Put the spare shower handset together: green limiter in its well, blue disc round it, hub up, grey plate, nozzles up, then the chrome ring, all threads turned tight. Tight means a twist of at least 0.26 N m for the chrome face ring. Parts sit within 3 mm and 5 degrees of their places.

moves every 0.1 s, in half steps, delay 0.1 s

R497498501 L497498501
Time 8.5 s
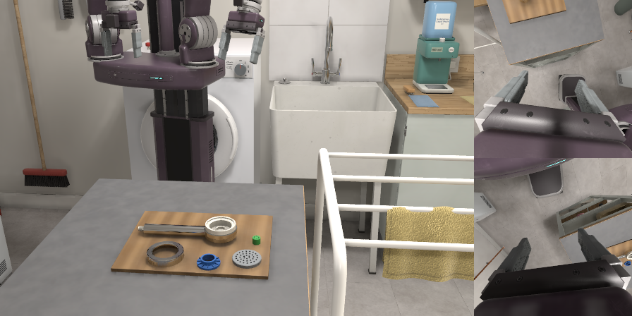C521 R410559622499600501593501464094e386468676 L499558592477592467415498553094e472466653

B502503502
B508509506
B516518513
B524528519
B530536524
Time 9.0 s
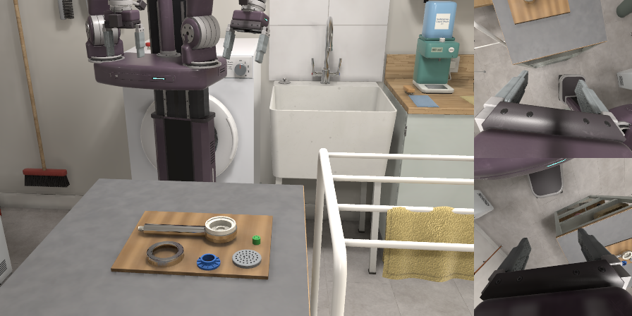C521 R415558616499600500594501467094e389468671 L504557589479592466414499550094e476466649

B535541528
B538545531
B541549533
B541549533
B539547532
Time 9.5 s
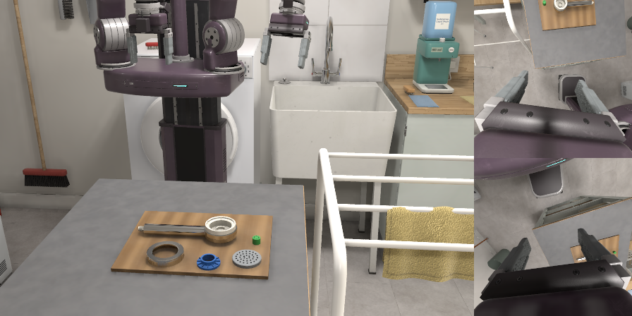C521 R440559587499600500597501478094e406468641 L532558570482592464409498540094e495466629

R498500504 B537545530
B533540527
B528533523
B521524517
B514515510
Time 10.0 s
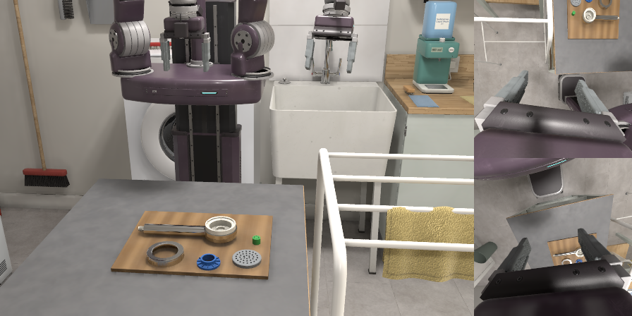C521 R466559564498600501599502488094e427468613 L559559557486592463405498531094e516466611

hold
hold
hold
hold
hold
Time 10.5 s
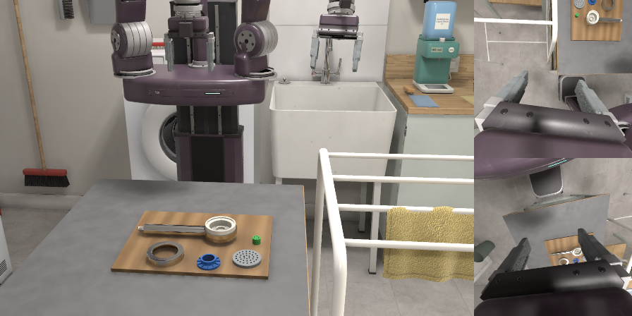C521 R467559562499600500599501489094e430468609 L560558556487592462405498530094e520466608

hold
hold
hold
hold
L489504495
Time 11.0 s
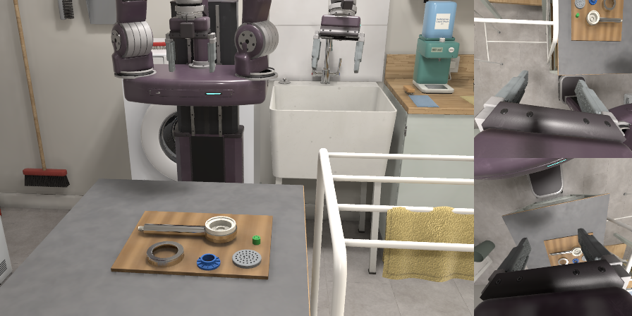C521 R468559562499600500599501489094e431468609 L561558556486592463405498530094e520466608

L479514484497500501491
L462528470494502501500
L447540457494504501482
L433548449492504502500
L429550444489504502492
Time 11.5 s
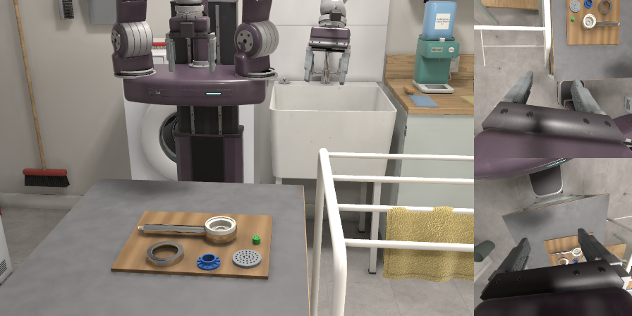C521 R468559562499600500599501489094e431468609 L552566548485590460405498532076e521467605

Re500498500 L428552442489504502500e511518462
L429552444491502503492
L429552444491502503500
L429552444489504502491
L432552440489504502500
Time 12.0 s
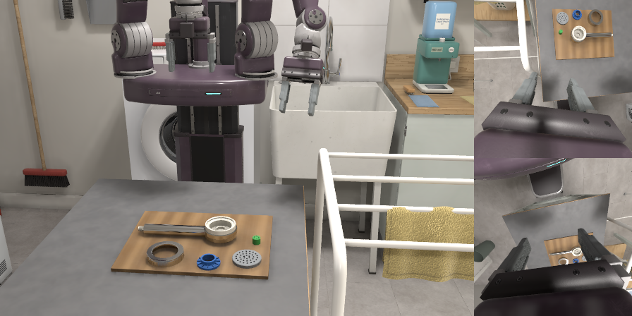C521 R468559562499600500599501489094e431468609 L533582531481587454406498535051e525472593

L436552438489504502491
L440552434489504502500
L444552429489504502494
L449552425489502502500
L454552421492502502500
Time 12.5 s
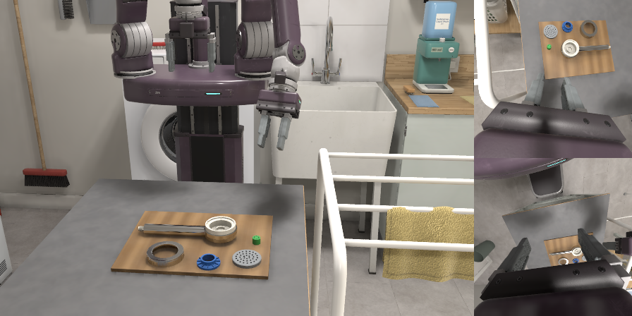C521 R468559562499600500599501489094e431468609 L516597513478583448408499538036e522486577

L462552420494502501500
L468552419
L473550415
L478548414
L485544418
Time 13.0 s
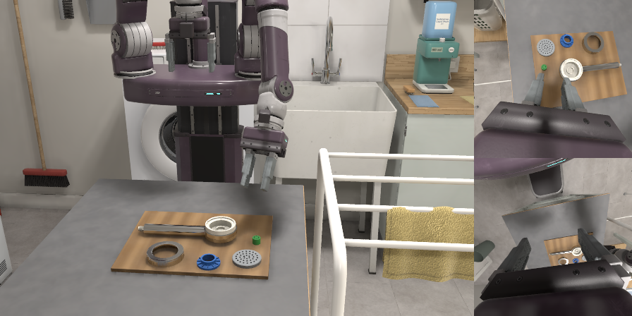C521 R468559562499600500599501489094e431468609 L507613490477581447408499539036e517504558

L490540424
L494526443
L497514465
L498502484
hold
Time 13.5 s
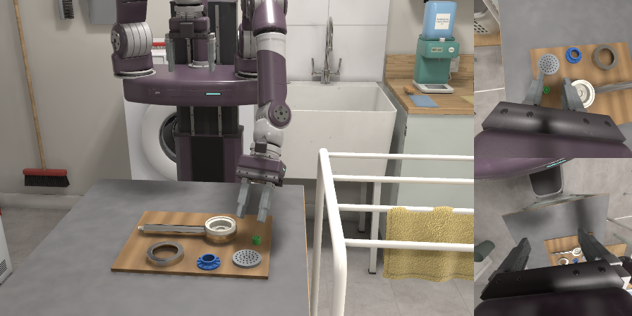C521 R468559561499600500599501489094e431468609 L505622475477581446408499539036e516516546

L500496500
hold
L500500500
L501506503
L504514505
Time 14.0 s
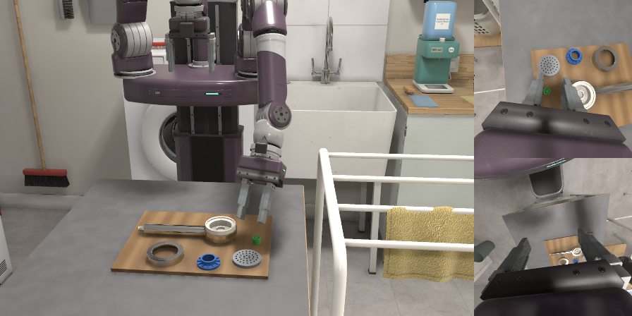C521 R468559562499600500599501489094e431468609 L505622474477581446408500539036e516517545

L509524508
L512532511
L509534508
L502530504
L499524502
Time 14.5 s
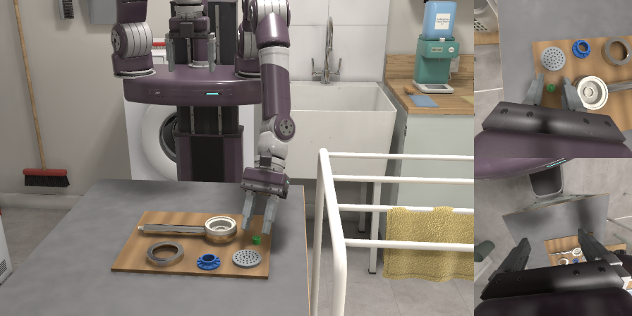C521 R468559562499600500599501489094e431468609 L507630476477581446408500539036e518523545

L499516502
L498508503
L499500502
hold
L499498502498500499464
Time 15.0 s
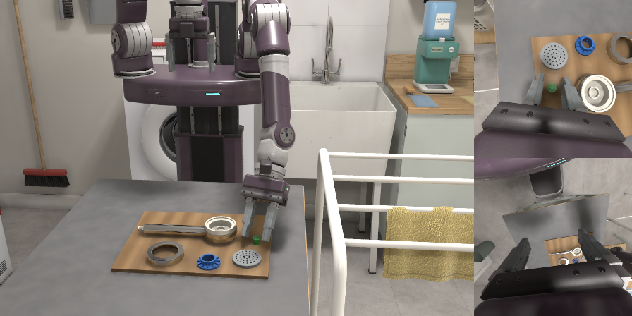C521 R468559562499600500599501489094e431468609 L507633476477581446408500539036e518527544

hold
L499496502500500500500
hold
hold
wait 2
L498498503
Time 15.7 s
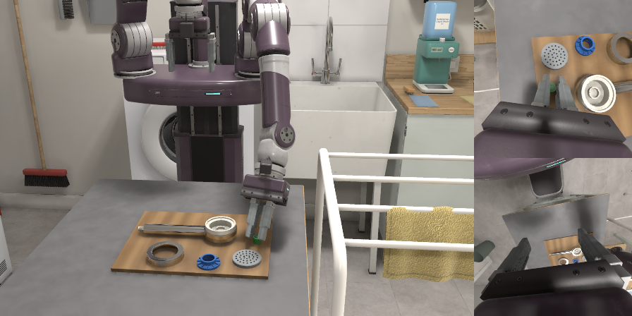C521 R468559562499600500599501489094e431468609 L507633476477581446408500539016e518527544

L498496503
L498494503
L498496503
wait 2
L499488502
L498474503
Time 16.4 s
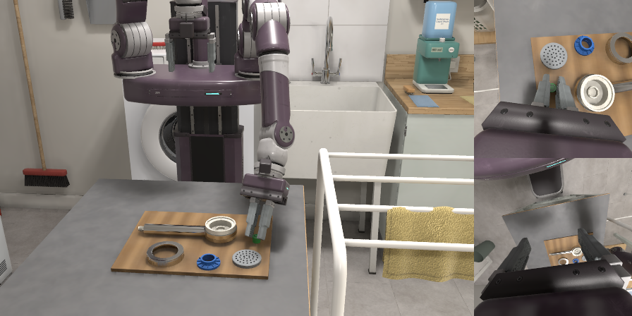C521 R468559562499600500599501489094e431468609 L507633476477581446408500539016e518527545

L496454507
L488442511500502500500
L467452528500512500500
L444474545500524500500
L435492551502528501500
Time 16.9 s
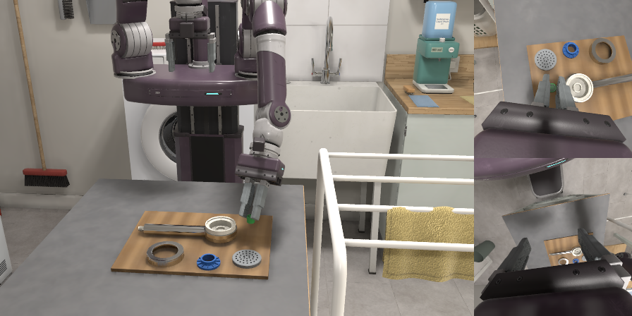C521 R468559562499600500599501489094e431468609 L502622480474580446410501544016e516517548

L441500550502526501500
L456502538500518500500
L472502524500512500500
L486500514
hold
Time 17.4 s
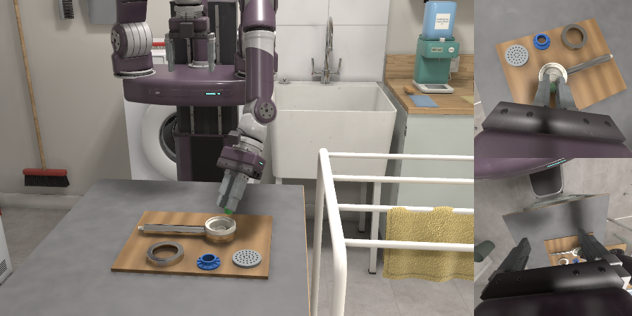C521 R468559562499600500599501489094e431468609 L491622489465581452419501559016e511514551

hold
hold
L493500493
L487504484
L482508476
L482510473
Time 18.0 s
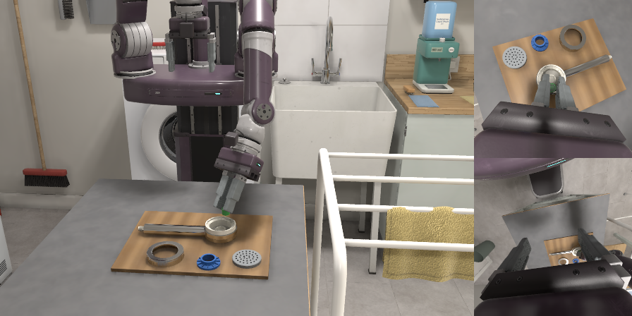C521 R468559562499600500599501489094e431468609 L489622488465581453420500560016e510515550

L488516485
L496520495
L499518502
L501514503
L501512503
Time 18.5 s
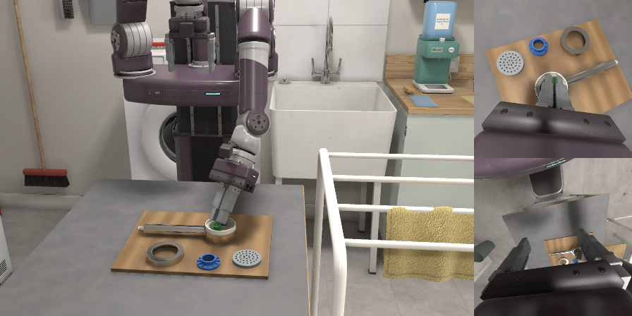C521 R468559562499600500599501489094e431468609 L487627484465581452420500559000e509520547

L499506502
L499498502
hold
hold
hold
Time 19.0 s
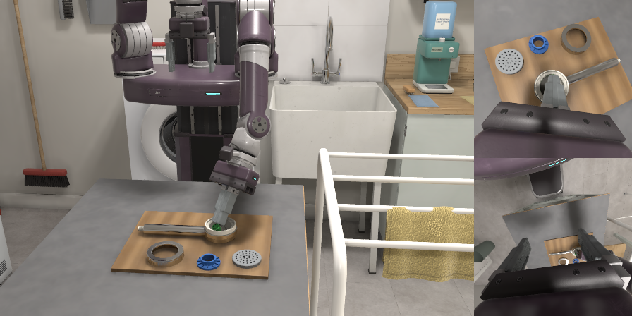C521 R468559562499600500599501489094e431468609 L487628484465581452420500559000e509522547

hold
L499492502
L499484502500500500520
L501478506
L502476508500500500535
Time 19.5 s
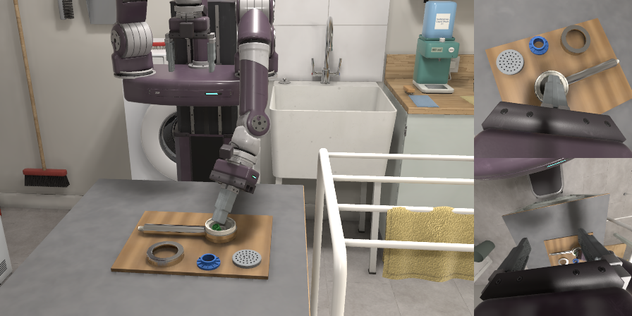C521 R468559562499600500599501489094e431468609 L487627484465581452420500559005e509520547

L503478507
L501482506
L499490504
hold
hold
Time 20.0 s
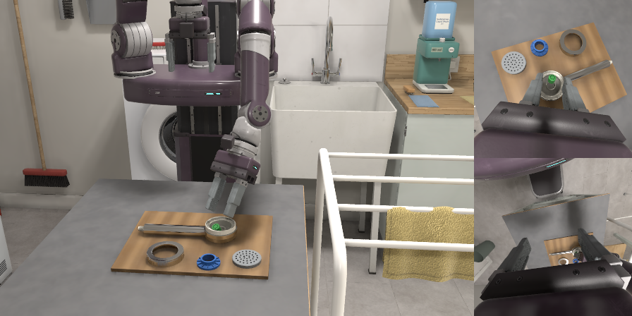C521 R468559562499600500599501489094e431468609 L488622485465581452420500559040e509516549

L497502498500500500496
L493506493500500500488
L489508488
L488510485498500499495
L489510488
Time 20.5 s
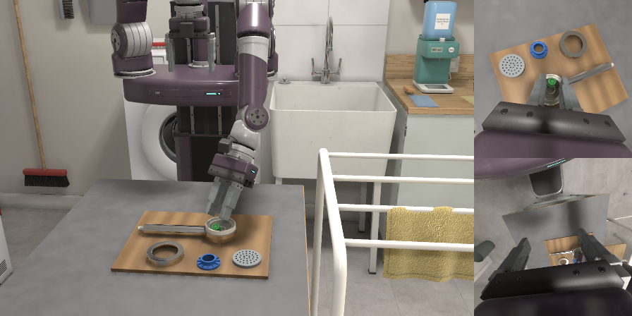C521 R468559562499600500599501489094e431468609 L486624483465581452420500559022e509518547

L491506492
L495502497
hold
hold
hold
hold
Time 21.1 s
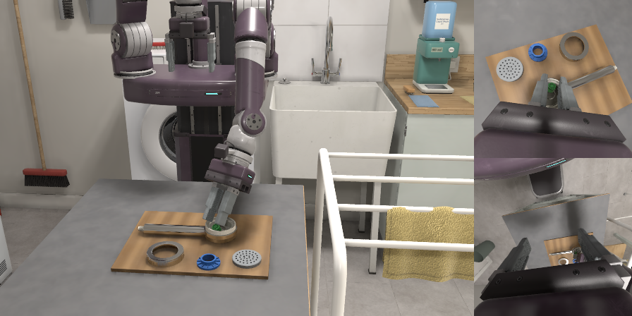C521 R468559562499600500599501489094e431468609 L485626481465581452420501559023e507520546

L499502502
L499504502
L498506503
L498506503
L499506502
hold
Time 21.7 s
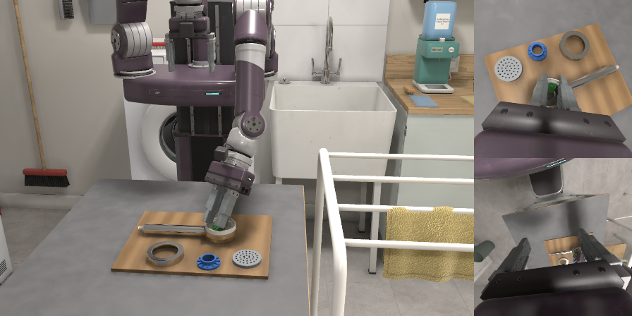C521 R468559562499600500599501489094e431468609 L484628481465581452420501559023e507522546

hold
hold
L498498503500500500487
hold
hold
hold
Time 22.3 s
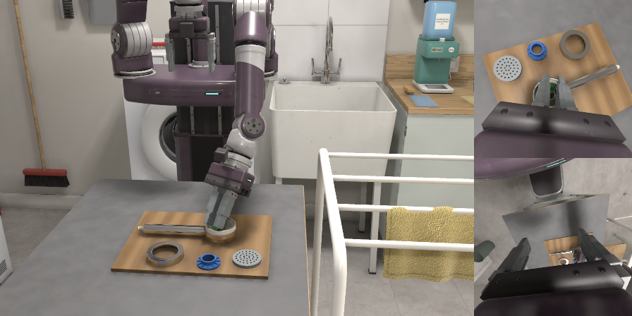C521 R468559562499600500599501489094e431468609 L484628481465581452420501559016e507522546

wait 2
L501496503495500504500
L502492504490500508500
L504490505485500512500
L504490508481500514500
L505492511478500514500
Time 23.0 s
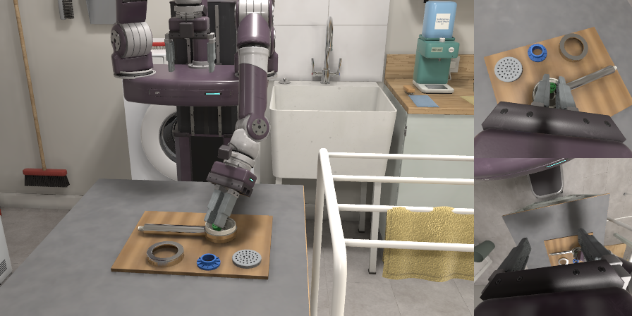C521 R468559562499600500599501489094e431468609 L485627481461575447420500559017e509524548

L507494512477500516500
L508496513478500514500
L507498512481500514500
L506498509486500510500
L503498507491500506500
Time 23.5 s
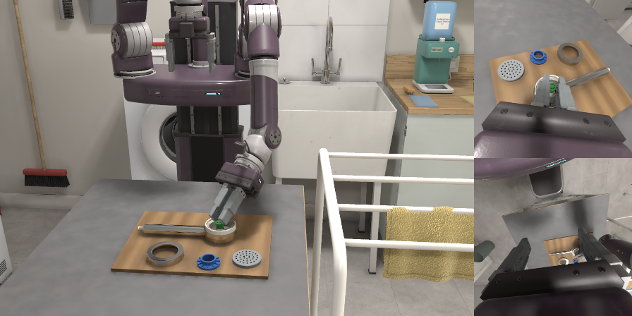C521 R468559562499600500599501489094e431468609 L487626484452558434420500559017e514529552

hold
hold
hold
L499500502
L499502504
L499504504
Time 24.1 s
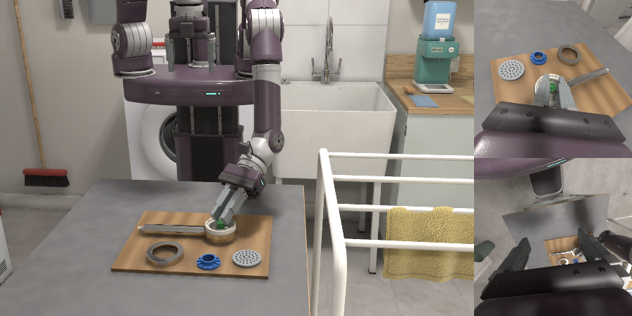C521 R468559562499600500599501489094e431468609 L487626485450554432420500559017e515531552

L501504503
L499504502
L499504502
L499506502
L499498502
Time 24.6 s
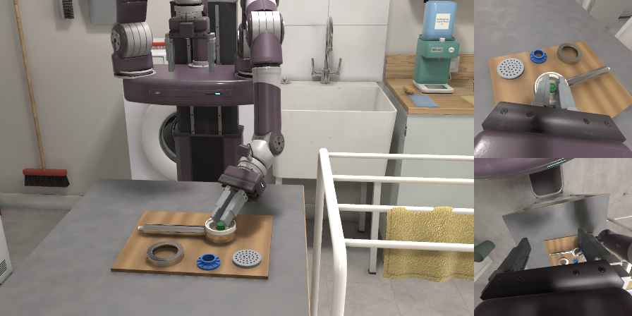C521 R468559562499600500599501489094e431468609 L487628485450554432420500559017e515533552

hold
hold
hold
hold
hold
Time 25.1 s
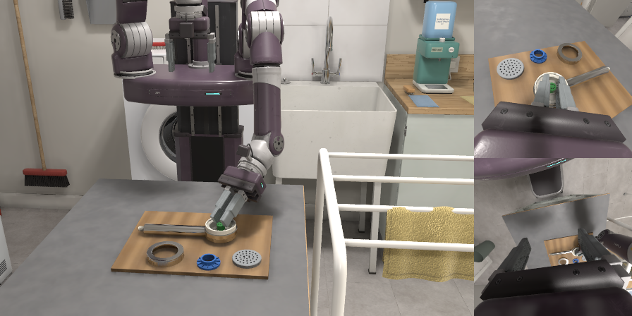C521 R468559562499600500599501489094e431468609 L487628485450554432419500559017e515532552

hold
L501500503
hold
L501502503
L501504503
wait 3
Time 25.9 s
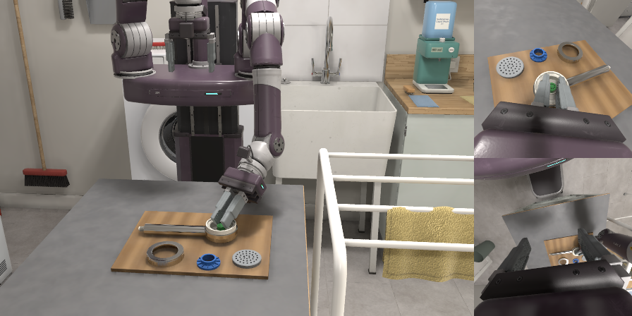C521 R468559562499600500599501489094e431468609 L487629485450554432420500559017e515533551

hold
L499498502500500500510
L499498502500500500507
hold
hold
hold
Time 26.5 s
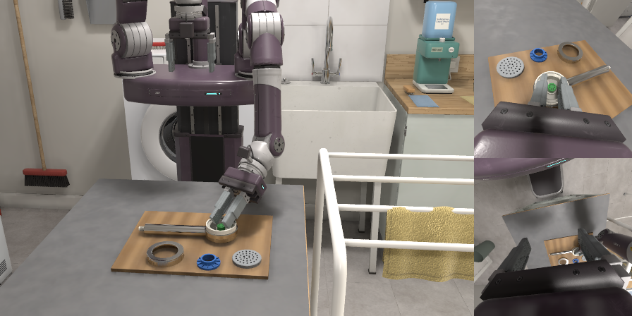C521 R468559562499600500599501489094e431468609 L487629485450554432419500559024e515533551

hold
L499488502
L499476502500500500503
L497464491504500498500
L492460476509500494509
L487474451515502488500
L482494430523502484508
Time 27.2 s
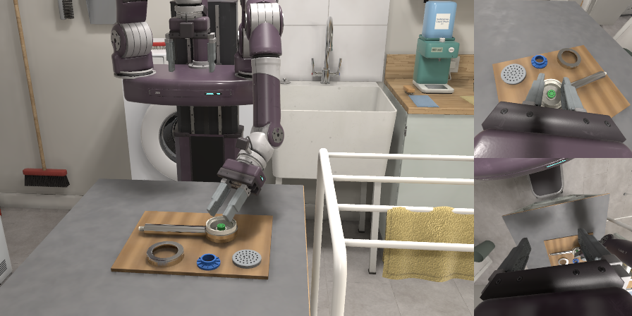C521 R468559562499600500599501489094e431468609 L487622482451557434419500559034e514527552

L480504422527500482500
L483506421527500482504
L488514435521500483500
L490522450513498487500
L493522471506498494500
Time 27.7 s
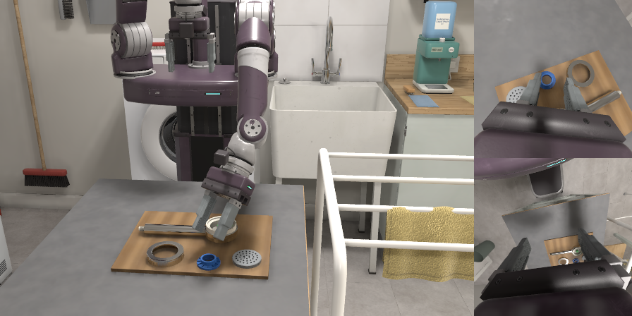C521 R468559561499600500599501489094e431468609 L482624462461577450420499560046e508527538

L496518488
L497510498498500499500
hold
L499500502
hold
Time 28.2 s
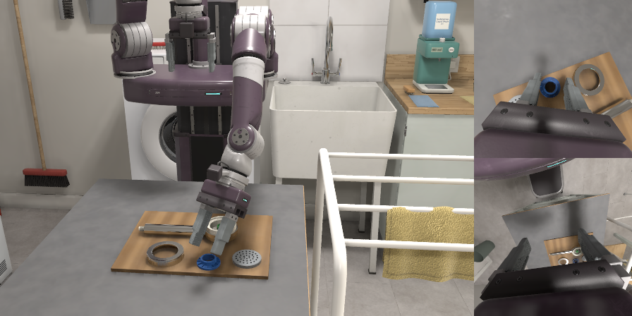C521 R468559562499600500599501489094e431468609 L481628458464579451420500560046e506533535

L501500503
L501508503
L499516502
L499518502
L500516500
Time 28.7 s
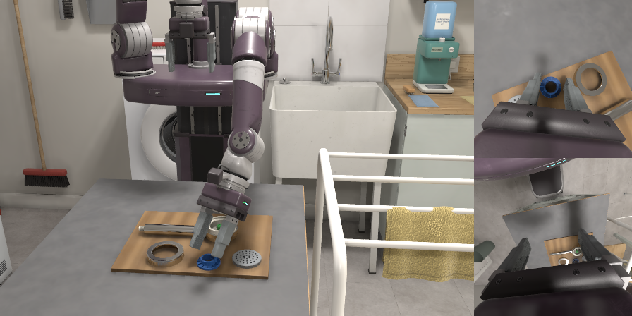C521 R468559562499600500599501489094e431468609 L481630457464579451420500560046e506535535

hold
L499502502
hold
L498498503500500500476
hold
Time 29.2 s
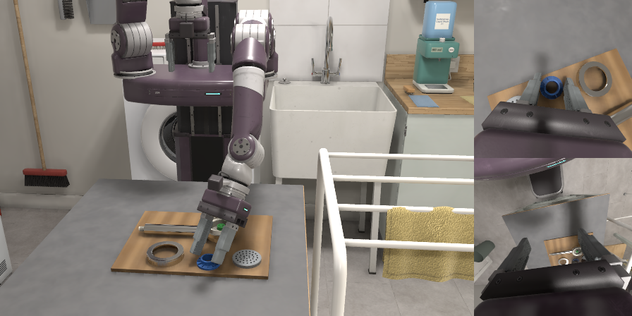C521 R468559562499600500599501489094e431468609 L481633457464579451420500560046e506538535

hold
hold
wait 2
L501486503
L501472503
L501452510
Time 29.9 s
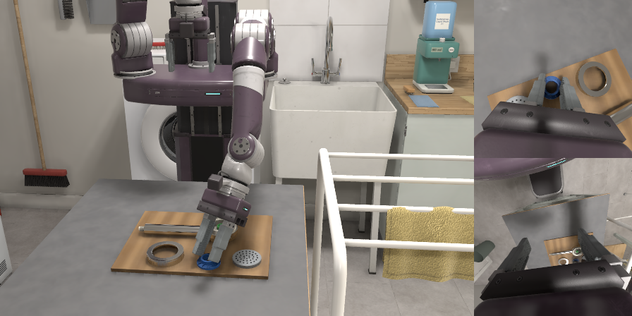C521 R468559562499600500599501489094e431468609 L481632457464579451420500560031e506537535

L504442522
L512456551
L519478580
L525494596
L527500597
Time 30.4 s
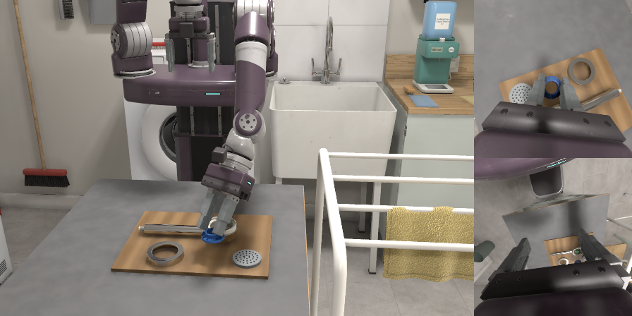C521 R468559562499600501599501489094e431468609 L484621467464579451420500560031e508522541

L524504588
L520504575
L513504557
L507502536
hold
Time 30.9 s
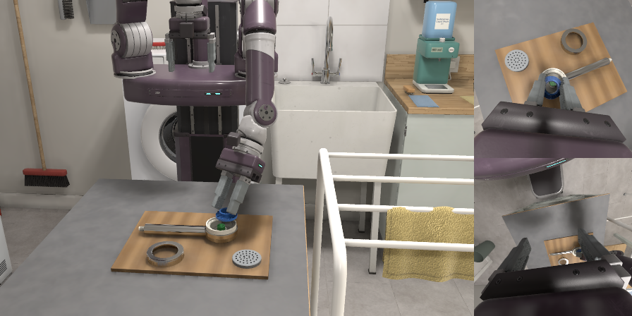C521 R468559562499600501599501489094e431468609 L490622487464579451420500560031e512516551

L500500507
hold
L501498503500498500500
hold
hold
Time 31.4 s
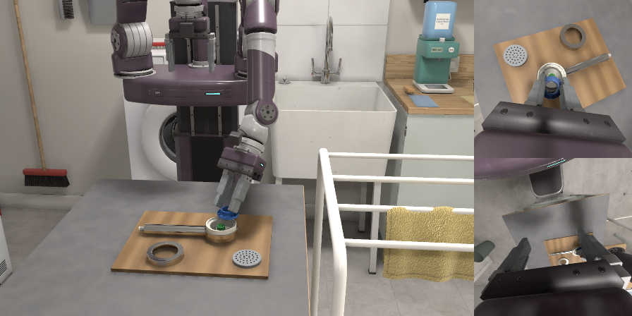C521 R468559562499600500599501489094e431468609 L491622489464580452420500559031e512515552

L493498493
L485500483
L482504481
L482506481
L489510488
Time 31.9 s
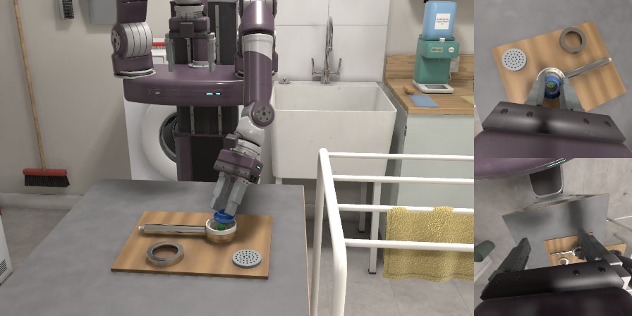C521 R468559562499600500599501489094e431468609 L488623486464580452419500559031e510517550

L495512497
L499512502
L501514503
L501514503
L499510502
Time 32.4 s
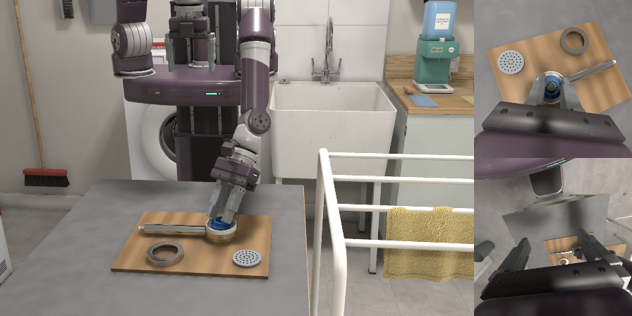C521 R468559562499600500599501489094e431468609 L487627484464580452419500559031e510521548

L499504502
hold
hold
L498498503500500500510
L498498503500500500505
